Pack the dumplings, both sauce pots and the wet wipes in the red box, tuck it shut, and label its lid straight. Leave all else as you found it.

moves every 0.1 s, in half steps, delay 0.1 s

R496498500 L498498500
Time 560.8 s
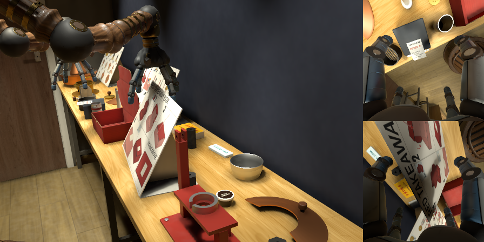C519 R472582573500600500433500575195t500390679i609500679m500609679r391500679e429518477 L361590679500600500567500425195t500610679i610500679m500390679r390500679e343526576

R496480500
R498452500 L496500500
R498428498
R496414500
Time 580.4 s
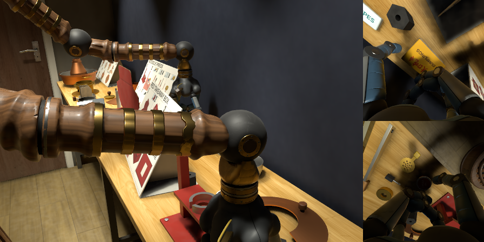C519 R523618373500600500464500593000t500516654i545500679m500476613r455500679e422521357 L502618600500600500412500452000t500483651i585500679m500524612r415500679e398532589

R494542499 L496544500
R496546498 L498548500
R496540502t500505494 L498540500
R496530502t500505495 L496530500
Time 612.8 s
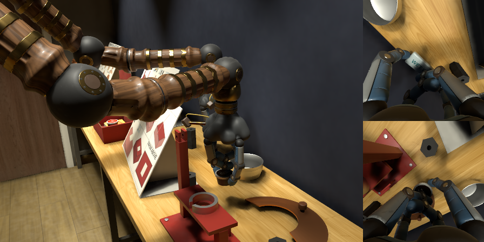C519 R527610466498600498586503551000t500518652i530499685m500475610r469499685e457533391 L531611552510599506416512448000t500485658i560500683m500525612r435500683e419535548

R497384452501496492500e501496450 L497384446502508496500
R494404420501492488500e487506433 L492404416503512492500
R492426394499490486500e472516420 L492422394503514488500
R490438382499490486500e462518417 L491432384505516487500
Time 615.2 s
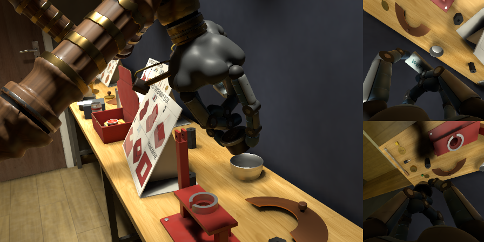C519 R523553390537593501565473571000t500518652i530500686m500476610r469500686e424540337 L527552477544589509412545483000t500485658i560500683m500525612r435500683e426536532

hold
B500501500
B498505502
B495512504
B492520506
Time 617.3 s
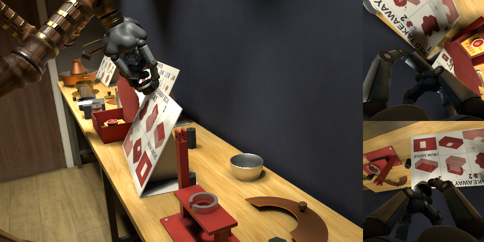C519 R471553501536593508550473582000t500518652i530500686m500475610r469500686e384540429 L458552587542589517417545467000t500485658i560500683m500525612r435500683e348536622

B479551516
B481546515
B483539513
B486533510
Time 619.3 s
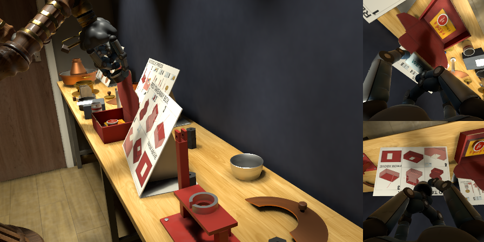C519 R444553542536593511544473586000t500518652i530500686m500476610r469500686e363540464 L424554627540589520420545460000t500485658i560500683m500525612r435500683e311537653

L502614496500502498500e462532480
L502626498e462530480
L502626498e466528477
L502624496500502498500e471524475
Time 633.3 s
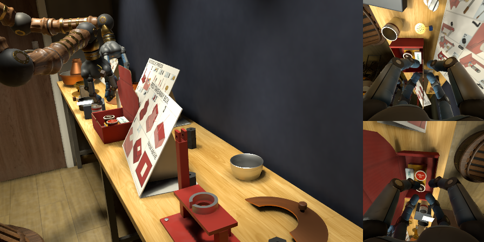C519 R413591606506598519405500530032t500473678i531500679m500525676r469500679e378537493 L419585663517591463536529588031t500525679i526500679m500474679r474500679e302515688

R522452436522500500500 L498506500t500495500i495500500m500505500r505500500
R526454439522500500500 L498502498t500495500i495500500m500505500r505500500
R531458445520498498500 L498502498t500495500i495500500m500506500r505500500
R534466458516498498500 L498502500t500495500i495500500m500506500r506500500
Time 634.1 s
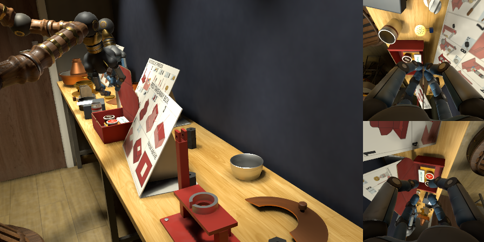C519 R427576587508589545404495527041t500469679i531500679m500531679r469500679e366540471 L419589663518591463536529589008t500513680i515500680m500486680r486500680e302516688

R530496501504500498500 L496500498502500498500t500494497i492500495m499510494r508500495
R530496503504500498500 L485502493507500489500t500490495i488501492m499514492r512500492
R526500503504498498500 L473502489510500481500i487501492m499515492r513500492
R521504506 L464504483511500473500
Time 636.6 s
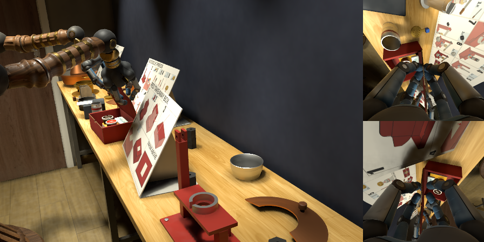C519 R440589593509586551402498521024t500479679i523500679m500523680r476500679e369540475 L407591657548585480537501593003t500512678i513500678m500489678r488501678e269535683

Rt500506499i494500499m500493499r506500499
R500502500500500500500t500506499i494500499m500493499r506500499
R498502500t500500499i494500500m500494500r506500500
R498502498i495500500m500495500
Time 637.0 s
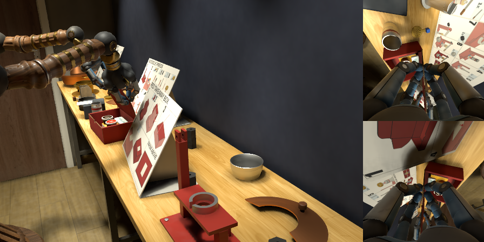C519 R441590593510585551402499521010t500486679i516500679m500515679r482500679e368541476 L407591657548585480536502593004t500512678i513500678m500489678r488501678e269536682

R498502498t500498500i495500500m500494500r500499500
Ri499500499m500493499r499500499
Rt500501500i497500498m500496498r505501498 Li489506494m499511494
R498500498500504500500t500505497i492500495m500492494r511501495 L498500498500498498500
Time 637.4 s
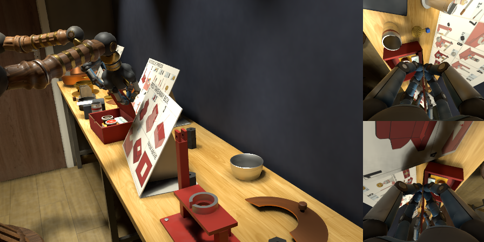C519 R441591593510585551402499521008t500483679i513500680m500511680r483499679e368541476 L407591657548585480536502593004t500512678i513500678m500489678r488501678e269536683

R492502497506522503500t500507496i490500494m500491493r513501494 L493504495494480497500
R485504495513540507500r511501495 L487506491487460493500
R479504494517552508500i490500495m500490494 L483508486483448492500
R477506494519556508500i489501494m500488493r510501495e398556528 L484510483483444490500
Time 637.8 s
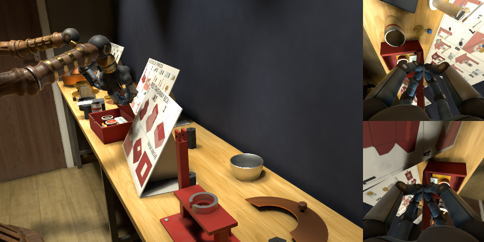C519 R439592593518583554409493541006t500485678i512499678m501511679r487499678e360546477 L405591656555582484518507598004t500512678i513500678m501488679r488500678e264541677

R478506498519556510500t500507496i488501493m499487492r510501494e394554543 L486510483481442490500
R478506500517554510500i487502493e400544548 L490508481481444490500m496512493r512496493
R478508504517556510500i487501493m497487492e421530532 L492510481483444492500e484550377
R479506508517556510500e443516514 L494508478483444492500e490534397
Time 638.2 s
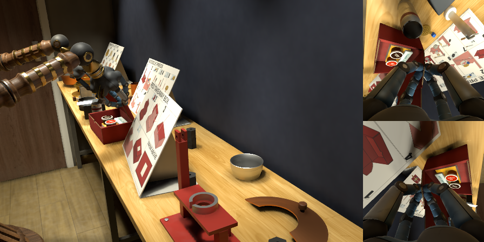C519 R435593592534577554434479572006t500485678i511499678m502511679r488499678e337558485 L403593653564577498478521595004t500512678i513501678m502488679r489500678e255555653

R479506510517556510500e462510502 L496508476481444492500e493522424
R479506512517556508500e465508508 L500508478481442490500e499516432
R479506514519554508500e465510515 L502506478483444490500e505512445
R479506516519554510500e474508519 L502506478483444490500e510508463
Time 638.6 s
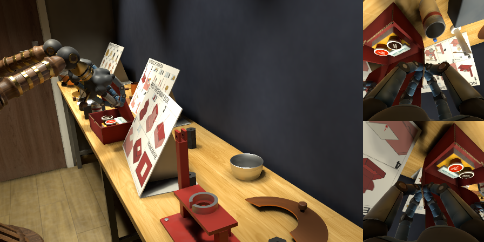C519 R432593594550573546470464589006t500485677i511499678m501511679r488499678e327560486 L402593649567573515443536574004t500512678i513501678m502488679r489500678e253561635

R482504518519554510500e486506521 L504506476481444490500i489504494m495512493r511497494e517506470
R482506518519554508500e488504525 L506508475483446488500
R479510514522550500500m498487493r509502496e492502505 L502512476486452481500
R475516509523542492500e500498480 L493518475494458477500e492500505
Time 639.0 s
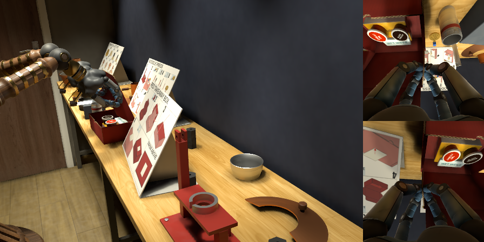C519 R429594597562571534509450586006t500485677i511499678m501511679r487499678e323561490 L403594645564570532424550541004t500512678i513501678m502488679r488500678e255562628

R472526499524526480500e514490442 L484528477503472470500e475492555
R469536493521508468500t501507497i487500492r509503495e534478412 L476536480515490464500e465480592
R470542485517496464500e547470409 L473542487521504466500e468474600
R474544484512490463500e549470429 L473544489523510468500i489504494m494513493r512497493e475478573
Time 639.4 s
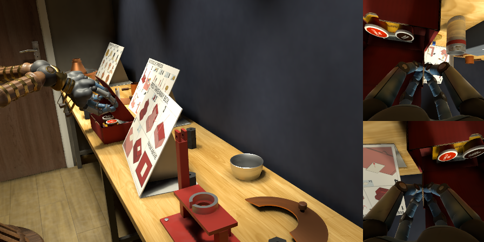C519 R423599596578552534511435575006t500486677i511500678m500511679r487499678e326559479 L399599641572552546432565533004t500512678i513500678m501488679r488500678e251560637

R481540486509488465500e542476454 L477540492524510474500
R485534487507490471500e524486474 L481534496520510478500
R489520493504492481500 L488520497513506487500
R494508499 L494508499
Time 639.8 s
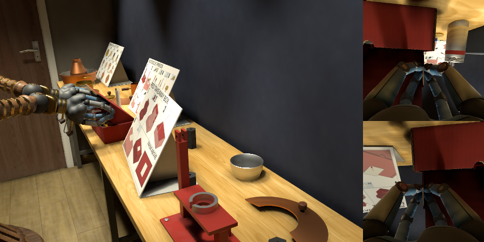C519 R420605594585532541492430571006t500486678i511500678m500511679r487499678e334554468 L396606640582532547446570546004t500512678i513500678m501488679r488500678e246557648

R496502500t501505497m499488494r508504496
Rt501506496i486500491m499487492r509504494 L498500500500502500500
Rt501506496 L498500500
Rt501506496
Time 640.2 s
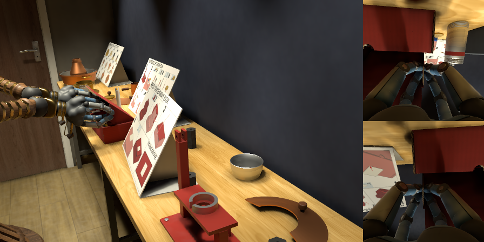C519 R420606593585529543489430570006t500486678i511500678m500511679r487499678e334554467 L395607640583529547448570548004t500512678i513500678m501488679r488500678e246557649

Rt501506497i486499492m499487493 Lt501492495i491504495m496510494r510497494
Lt500497498i496502498m498504498r504499498
L498500498t500501500i501500500m500499500r499500500
Lt500501500i501500500m500499500
Lt500501500i502500500m500498500r498499500
Rt501506497i485499491r509505496 Lt500502500i502501500m499498500r498499500
Lt500504500i505501500m499495500r495499500
Lt500512500i510500500m499489500r488499500
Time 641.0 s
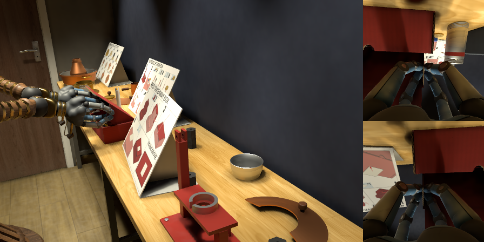C519 R420607593585529543489430570006t500486678i511500678m500511679r487499678e334554467 L395607640583529547448570549009t500514679i515500678m501486679r486501679e246557649

Lt500520501i515500501m499485500r482499500
Lt500519499i513500501m500487500r486500500
Lt500508499r492500500
Lt500499499i503500500
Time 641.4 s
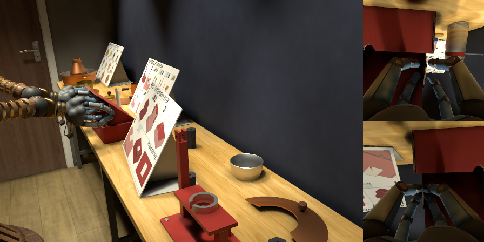C519 R420606593585529543489430570006t500486678i511500678m500511679r487499679e334554467 L395607639584529546448570549042t500534679i529500679m500473679r470500678e246557649

Lt500496501m499496501r500500501
Lm499496501
Lm499496501
Rt501506497i485498490m500487492r509506495 Lt500499500m499496501
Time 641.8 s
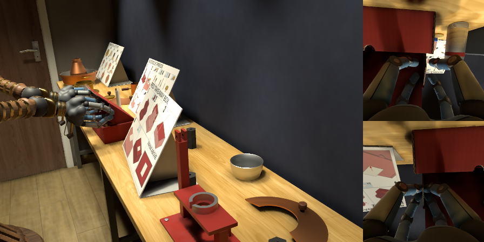C519 R420606593585529543489430570006t500486678i511500678m500511679r487499679e334554467 L395607640584529546448570549043t500532679i531500679m501470678r468500679e246556649

L496496498
L485492491m498496501
L472488485e496490522
Rt501505497i484498490 L462486480502500502500m499499500e500484540
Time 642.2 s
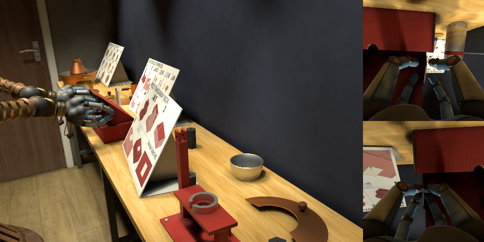C519 R420606593585529543489430570006t500486678i511500678m500511679r487500679e334554467 L393606638583529547448570548046t500532679i531500679m499466679r468500679e245556650

L455482476507502505500m501502500e498484538
L453472472520508516500
L455462470537516529500
L461458470546522538500
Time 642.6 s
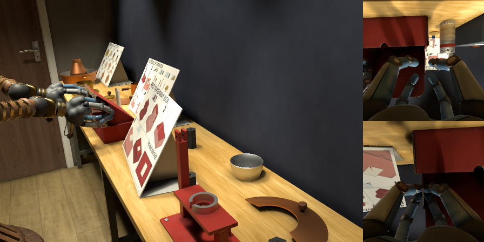C519 R420606593585529543489430570006t500486677i511500678m500511679r487500678e334554467 L384601633583532546445560558045t500532679i531500679m500468679r468500679e244552659

L469456471548526539500
L479452470546526540500
L489450469546526542500e532490519
Rt501505497m499487493 L497448466548528541500e539494512
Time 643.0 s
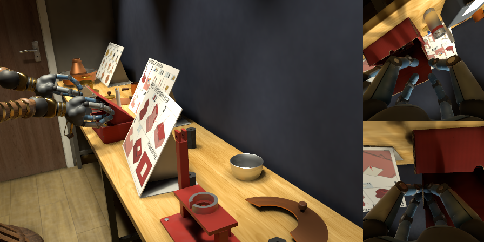C519 R420606593585529543489430570006t500486677i511500678m500511679r487500678e334554467 L378592627581541543447518583044t500532679i531500679m500468679r468500679e247547668

Rt501505497 L501446466546530540500e547494511
Rt501505497 L507446467544530540500e555494507
Rt501505497 L515450470542532540500e562496502
Rt501505497 L531460473538534540500e570496495
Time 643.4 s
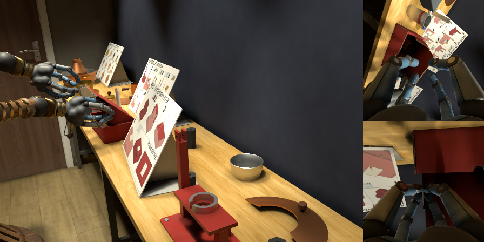C519 R420606593585529543489430570006t500486677i511500678m500511679r487500678e334554467 L379581620576551540469473591044t500532679i532500679m500468679r468500679e257546671

Rt501505497 L546470479534534541500e575496489
Rt501505497 L549478483527528533500e560504478
Rt501505497 L539486488520522524500e542506478
Rt501505498 L522492494511514513500e523502490
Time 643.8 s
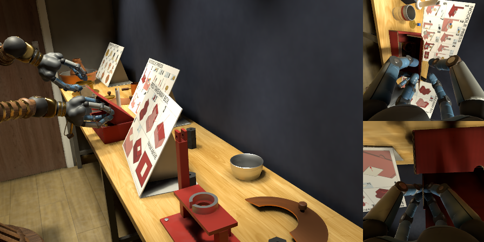C519 R420607593585529543489430570006t500486677i511500678m500511679r487500678e334554467 L387576616570561537498450586044t500532679i532500679m500468679r468500679e272545669

Rt501505498
Rt501505497
Rt501505497
Rt501505497 L498498500
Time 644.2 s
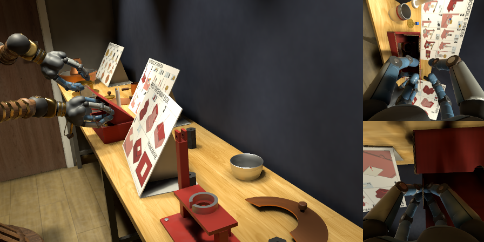C519 R420607593585529543489430570006t500486678i511500678m500511679r487500678e334554467 L390575615568564536507445583044t500532679i532500679m500468679r468500679e275546667

Rt501505497
Rt501505497r508506495 L498498500
Rt501505498 L498498502
Rt501505498
Rt501505498
Rt502505497
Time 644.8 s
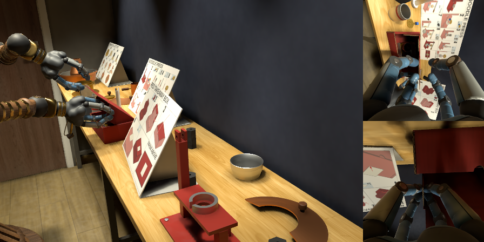C519 R420607593585529543489430570006t500486678i511500678m500511679r487500678e334554467 L390575615568564536507445584044t500532679i532500679m500468679r468500679e275545667

Rt502505497
Rt502505497 L498504502t500495500i496500500m500505500r506500500
Rt502505497 L499516506500502500500i495500500m500506500
Rt502505497 L503526510500504502500t500495500i495500500m500506500r506500500
Rt501504497i486498491m499488493r507505496 L511528511t500495500i495500500m500506499r507500499
Rt501505497i484498490m499487492r509505495 L515526513498502500500t500495500i495500500m500506500r506500500
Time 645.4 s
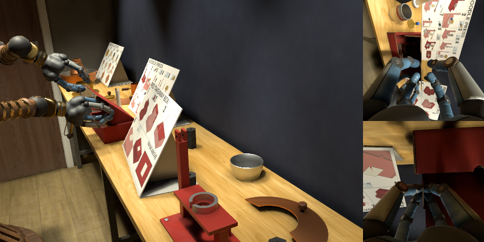C519 R420607593585529543489430570006t500486677i511500678m500511679r487500678e334554467 L391578616568564535508445583034t500527679i527500679m500473679r474500679e274545669

Rt501505498m499487493 L517522510t500495500i495500500m500506500r506500500
Rt501505498 L515516509t500495500i494500500m500506500r506500500
Rt502505498r508505496 L508510503t500495500i494500500m500506500r506500500
Rt502505497 L502504502t500494500i494500500m500506500r507500500
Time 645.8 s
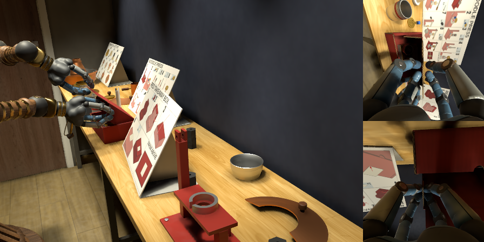C519 R420607593585529543489430570006t500486678i511500678m500511679r487500678e334554467 L395583619568564534509446584021t500520679i522500679m500480679r481500680e275544669

Rt502505497 L500502502t500494499i494500499m500506499r507500499
Rt502505497 L500500502t500494499i494500499m500504499r507500499
Rt502505498r508506496 L500500502t500495500i497500500m500501499r502500499
Rt502505498 Lt500498499i496500498m500506497r505500497
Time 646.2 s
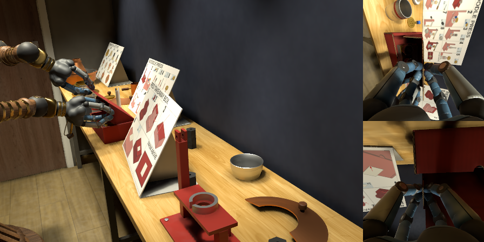C519 R420606593585529543489430570006t500486677i511500678m500511679r487500678e334554467 L395584619569564534509446584009t500514679i516500679m500485680r487500680e275544669

Rt502505498 Lt500493495i487500492m499515492r514500491
Rt502505497 L500500500t500488491i479501486m499523486r522500486
Rt502505497 Lt500486490i478501485m499524485r524500484
Rt502505497 Lt500486491i479501487m499522486r523499485
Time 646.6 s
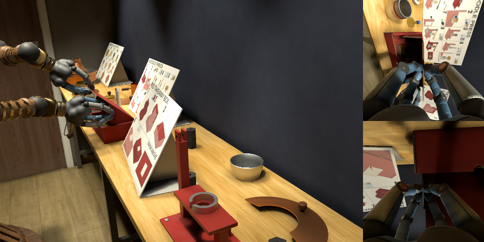C519 R420606593585529543489430570006t500486678i511500678m500511679r487500679e334554467 L396584619569564534509446584004t500512677i512499677m501488678r489501678e275544669

Rt501503498i490499494m500492495r505503497 Lt500482488i474501482m498527481r529499480
Rt500501500i498500499m500499499r501501500 Lt500481488i473501481m498528480r530499479
Rt500499500i501500500m500501500r499500500
Rt500498500i501500500m500501500r498500500 Li473502481m498528480
Rt500497500i502499500m500501500r498500500
Rt500497500i502499500m500502500r497501500
Rt500492500i508500500m500509499r492501500
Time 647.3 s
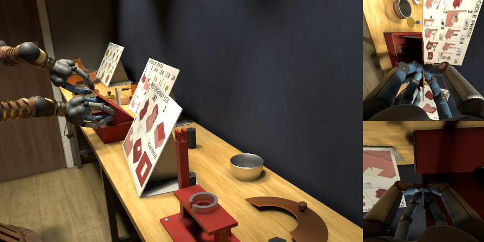C519 R420607593585529543489430570011t500483678i513500678m501514680r484499679e334554467 L396584619569564534509446584003t500511677i512499677m501489678r490501678e275544669

Rt500492500i508500500 Lt500482488i474502482m497527481r528498479
R498498498t500493501i507500501m499507500 Lt500487492i481502488m497520488r521498486
Rt500500501
R498498498 Li481503488
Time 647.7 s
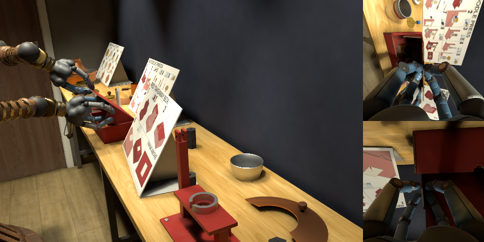C519 R420607593585529543489430570028t500474678i521500678m500522679r477500679e334554467 L396584619569564534509446584003t500511678i512499677m501488678r490501678e275544669

R496498498i501500500 Lm497520487r522498486
R489496495t500501500
R477490488e521488484
R466486479e533480473
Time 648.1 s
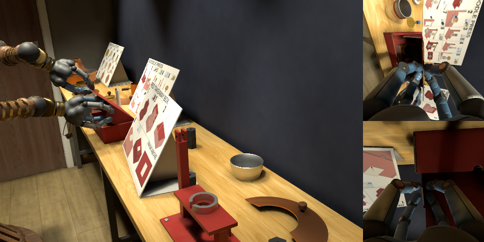C519 R419606593585529543489430570026t500477679i522500679m500523679r477500679e334554466 L396584619569564534509446584004t500511678i512500677m501488678r489501678e275544669

R463480471498500502500
R472474459493500509500
R494464436486500517500
R513458430476496520500 L496502498502500498500i481504488m496520487r522497485
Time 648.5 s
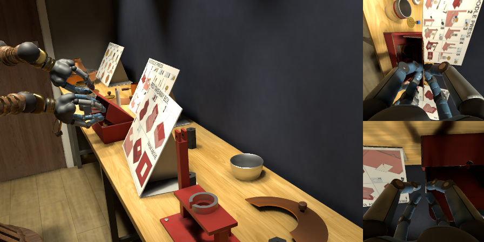C519 R412602585584535542492432573026t500477679i522500679m500523679r477500679e340549458 L396584619569564534509446584004t500512678i512500677m501488678r489501678e275544669

R525456449464490520500 L489512495503500494500
R528458479456482518500 L483522494507500489500
R530458503451476517500e598450510 L481530492509500485500t500484490i479504486m496522485r525497483
R532460515451472513500e601450526 L479534492508500483500t500482488i476504483m496525482r528497480
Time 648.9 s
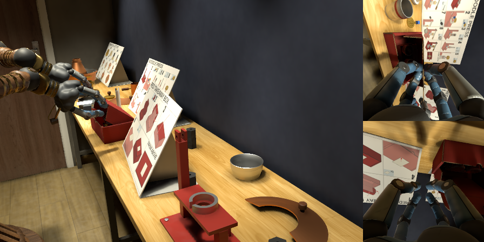C519 R417594575573557537492454588026t500477679i522500679m500523679r477500679e353537448 L394587618572559536506443582003t500512678i512500677m501489678r489501678e273544670

R530462519453468513500e610440535 L477536490508500483500t500480486i473504481m496528480r530497478
R530464519455466514500 L479536492508500483500
R530464521457464516500 L481536492508500483500t500481487
R532466523457462516500 L481538492508500483500
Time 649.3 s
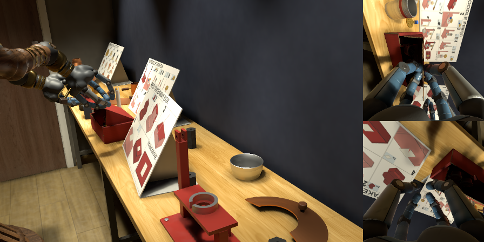C519 R424587579558576529472485595026t500477679i523500679m500523679r477500679e377524454 L390594616579546539498438578003t500511677i512500677m501489678r490501678e270545669

R535470529460462518500 L483540494510500483500e494512480
R538474538464460520500 L485542495510500481500e496514476
R541480546466458519500 L485542495510500481500m495527480r530496478e500514476
R544486554468456521500 L487538495510500481500
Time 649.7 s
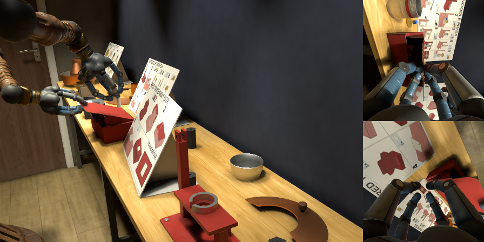C519 R431582586540589520445506584026t500477679i523500679m500523679r477500679e399502467 L387602615585532542489433573003t500511677i512500677m501489678r490501678e269547666

R546494564470456523500 L488534497510500481500
R547500572474456525500 L492522499508500481500
R546502576478456524500 L498496500507500485500
R540506578480458524500 L504476504507500487500t500485490i479506486m494522486r525496483
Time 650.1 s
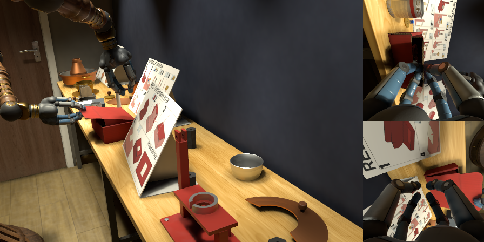C519 R441582600519598509420510559026t500477679i523500679m500523679r477500679e412487490 L385608614588517544479430569003t500511677i512500677m501489678r490501678e270550660

R528514580486466519500 L509472505507500487500t500487492i482506489m494519489r522496486
R518522581489472515500 L509474507507500489500t500485490i480506487m494521487r524496484
R506534584493478511500 L511474507507500487500t500483489i478506486m494523485r527495482
R489550594497486506500e457524639 L515472509508500481500i478506485
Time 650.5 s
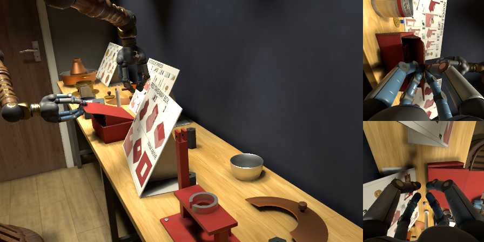C519 R447585615503600502408502538026t500477679i523500679m500523679r477500679e412485519 L387603615589509544474429566004t500512678i512500677m501489678r489501678e271550660

R479566593 L517476510512500477500t500482488r527495481
R476576579500498498500 L519480510514500475500i478507485m493523485
R479586552 L519484508512500475500
R486590523 L519488508512500475500
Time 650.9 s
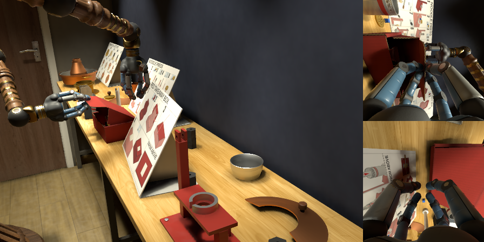C519 R444599635498600499405498532026t500477679i523500679m500523679r477500679e400492547 L391597617589492544464429561004t500512678i513500678m501489678r489502679e274550658

R492582501 L517494506514500475500
R491564489 L515500505514500475500
R489544487 L513504505514500475500i478508485m492522485r527494480
R487526487 L510506503514500475500
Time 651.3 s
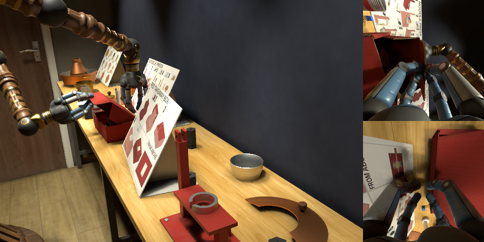C519 R441617638499600499405499532026t500477679i522500679m499522679r477500679e388500560 L396596619586471542450432554004t500512678i513500678m501489678r489502679e279552651

R487514489i502501501 L509508505512500475500
R489512491m503503501 L511512505510500479500
Ri505504503m504505502 L513514507508500483500
Ri506504503m505506502 L511514507505500487500t500479486i476508483m492525483r530493478
